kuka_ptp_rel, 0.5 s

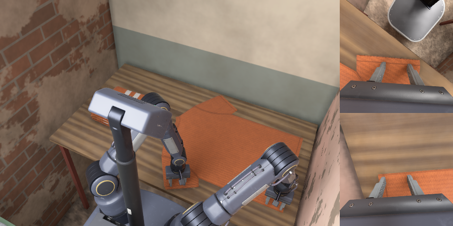R joints 24 45 -14 94 -13 31 -22, 429 -439 18, 0 0 -100, 2 100 0, 54. L joints -39 60 -11 116 -26 17 89, 339 8 18, 0 0 -100, -52 86 0, 54. Torso joints 586. Base. Camera -422 -322 1340, 63 31 -71, 43 -90 0

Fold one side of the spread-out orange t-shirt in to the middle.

R: PTP_REL {A1 0.22, A2 0.67, A3 0.01, A4 -0.06, A5 0.00, A6 -0.64, A7 0.00}
L: PTP_REL {A1 0.01, A2 0.93, A3 -0.18, A4 -0.35, A5 0.00, A6 -0.61, A7 0.07}
